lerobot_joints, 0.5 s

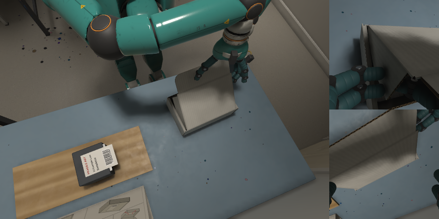R joints 108 14 -64 71 83 -98 16, 468 121 250, 19 0 -98, 46 89 9, 126, tips 0 -75 145, 12 74 146, -12 74 147. L joints 81 87 -88 131 -127 35 -17, 452 210 116, 52 -37 -77, -25 -93 28, 2, tips 0 13 131, 12 -7 131, -12 -6 130. Torso joints 479. Base. Camera 644 -192 742, -29 19 -94, 44 90 4
{"right_j1.pos": 108.0, "right_j2.pos": 14.5, "right_j3.pos": -63.7, "right_j4.pos": 71.0, "right_j5.pos": 83.5, "right_j6.pos": -98.4, "right_j7.pos": 15.7, "right_grip.pos": 100, "right_thumb_x.pos": 0.0, "right_thumb_y.pos": -74.8, "right_thumb_z.pos": 145.2, "right_index_x.pos": 11.5, "right_index_y.pos": 74.3, "right_index_z.pos": 146.4, "right_middle_x.pos": -11.5, "right_middle_y.pos": 74.0, "right_middle_z.pos": 146.8, "left_j1.pos": 80.6, "left_j2.pos": 87.4, "left_j3.pos": -87.9, "left_j4.pos": 130.9, "left_j5.pos": -127.0, "left_j6.pos": 35.0, "left_j7.pos": -17.4, "left_grip.pos": 2, "left_thumb_x.pos": 0.0, "left_thumb_y.pos": 12.8, "left_thumb_z.pos": 130.8, "left_index_x.pos": 11.5, "left_index_y.pos": -6.8, "left_index_z.pos": 131.1, "left_middle_x.pos": -11.5, "left_middle_y.pos": -5.8, "left_middle_z.pos": 130.2, "t1.pos": 479.3, "forward.pos": 0.0, "left.pos": 0.0, "turn_left.pos": 0.0}

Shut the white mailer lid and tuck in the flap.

{"right_j1.pos": 106.8, "right_j2.pos": 14.9, "right_j3.pos": -65.5, "right_j4.pos": 76.0, "right_j5.pos": 83.8, "right_j6.pos": -97.6, "right_j7.pos": 23.2, "right_grip.pos": 100, "right_thumb_x.pos": 0.0, "right_thumb_y.pos": -74.9, "right_thumb_z.pos": 145.2, "right_index_x.pos": 11.5, "right_index_y.pos": 73.9, "right_index_z.pos": 146.5, "right_middle_x.pos": -11.5, "right_middle_y.pos": 74.5, "right_middle_z.pos": 146.5, "left_j1.pos": 84.8, "left_j2.pos": 94.0, "left_j3.pos": -88.6, "left_j4.pos": 135.2, "left_j5.pos": -114.8, "left_j6.pos": 40.8, "left_j7.pos": -26.2, "left_grip.pos": 32, "left_thumb_x.pos": 0.0, "left_thumb_y.pos": 33.5, "left_thumb_z.pos": 131.1, "left_index_x.pos": 11.5, "left_index_y.pos": -30.6, "left_index_z.pos": 131.1, "left_middle_x.pos": -11.5, "left_middle_y.pos": -30.2, "left_middle_z.pos": 131.2, "t1.pos": 480.1, "forward.pos": 0.0, "left.pos": 0.0, "turn_left.pos": 0.0}
